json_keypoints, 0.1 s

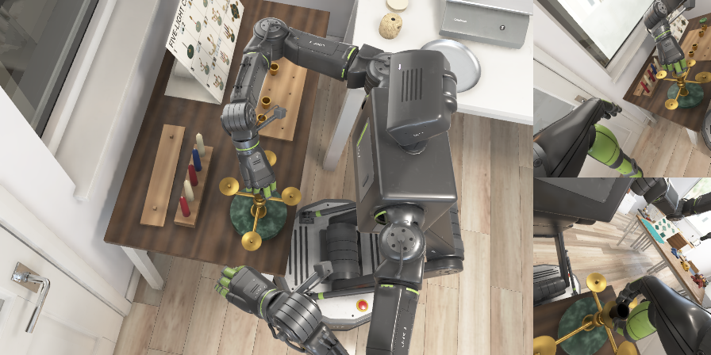R 341 8 230, 1 -1 -100, -48 88 -1, 23, tips 14 29 123, 24 66 125, 6 68 125, -10 40 63, -21 39 58. L 361 323 400, 0 0 -100, -76 64 0, 96, tips 15 12 123, 21 -106 124, 4 -106 125, -13 -107 122, -28 -104 102. Base. Camera 382 533 1448, -4 -41 -91, -100 -1 5
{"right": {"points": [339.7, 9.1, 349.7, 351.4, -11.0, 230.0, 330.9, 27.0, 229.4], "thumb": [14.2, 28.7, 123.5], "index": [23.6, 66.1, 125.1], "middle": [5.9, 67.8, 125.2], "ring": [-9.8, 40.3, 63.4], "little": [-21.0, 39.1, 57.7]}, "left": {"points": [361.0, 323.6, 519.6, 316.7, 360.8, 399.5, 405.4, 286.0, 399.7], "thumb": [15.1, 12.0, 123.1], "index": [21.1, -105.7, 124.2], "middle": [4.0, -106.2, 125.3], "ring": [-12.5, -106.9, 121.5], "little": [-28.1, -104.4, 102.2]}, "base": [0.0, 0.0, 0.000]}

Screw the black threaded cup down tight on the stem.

{"right": {"points": [339.8, 9.0, 349.9, 342.1, -5.4, 230.0, 340.1, 22.7, 229.9], "thumb": [17.2, 43.4, 119.6], "index": [22.9, 58.1, 123.1], "middle": [6.0, 57.8, 122.3], "ring": [-9.8, 40.3, 60.4], "little": [-20.2, 39.1, 55.5]}, "left": {"points": [360.8, 324.3, 519.4, 316.5, 361.6, 399.4, 405.2, 286.8, 399.5]}}
